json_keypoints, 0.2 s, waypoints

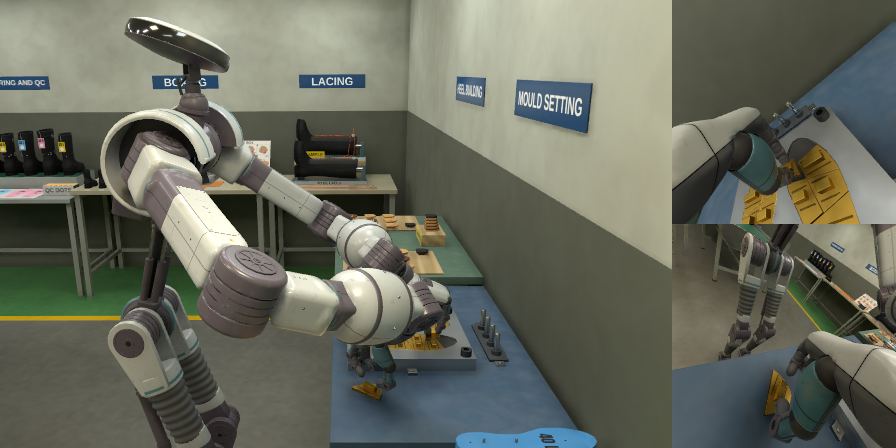R 500 -247 847, -1 0 -100, -65 76 0, 26, tips 24 26 133, 25 90 135, 9 54 93. L 675 -31 881, 10 20 -97, -99 -10 -12, 0, tips 21 -44 153, 24 -70 155, 9 -55 79. Base. Camera 439 -1426 1547, -2 97 -26, 100 1 -1
{"right": {"points": [500.6, -247.3, 966.9, 514.7, -264.9, 846.8, 484.9, -229.6, 847.0], "thumb": [24.1, 25.7, 133.3], "index": [24.7, 90.2, 135.0], "middle": [8.9, 54.5, 92.7]}, "left": {"points": [663.6, -55.6, 998.3, 665.2, -32.5, 880.2, 685.0, -30.5, 882.5], "thumb": [21.3, -43.5, 153.0], "index": [24.2, -70.4, 155.1], "middle": [8.6, -55.4, 78.6]}, "base": [0.0, 0.0, 0.000]}

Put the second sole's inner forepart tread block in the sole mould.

{"right": {"points": [500.5, -247.3, 966.9, 514.6, -264.8, 846.8, 484.8, -229.6, 847.0], "thumb": [23.9, 25.8, 133.8], "index": [24.2, 90.8, 135.5], "middle": [8.9, 54.5, 92.9]}, "left": {"points": [662.0, -57.1, 996.3, 663.7, -34.1, 878.2, 683.4, -32.1, 880.5], "thumb": [22.5, -54.7, 149.2], "index": [26.7, -57.5, 150.7], "middle": [8.6, -55.4, 78.5]}, "base": [-0.1, 0.1, 0.000]}
